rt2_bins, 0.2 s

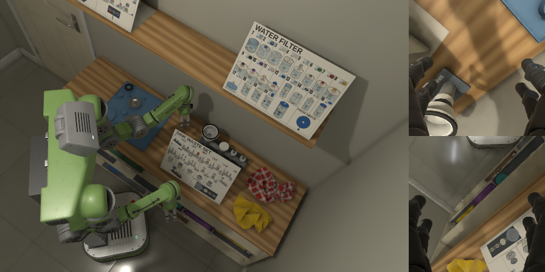R 362 -140 200, 0 0 -100, 0 100 0, 126, tips 18 -74 147, 18 74 147, -18 74 147, -18 -74 147. L 524 370 191, 1 0 -100, 3 100 0, 113, tips 19 65 147, 18 -64 147, -18 -64 147, -18 64 147. Base. Camera 274 -549 1775, 19 43 -88, 97 -20 12

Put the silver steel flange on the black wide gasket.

0 128 128 128 128 128 128 0 128 128 128 128 128 128 128 128 128 128 128 128 95 140 116 128 128 128 4 128 129 127 128 128 128 128 127 128 128 128 128 128 128 128
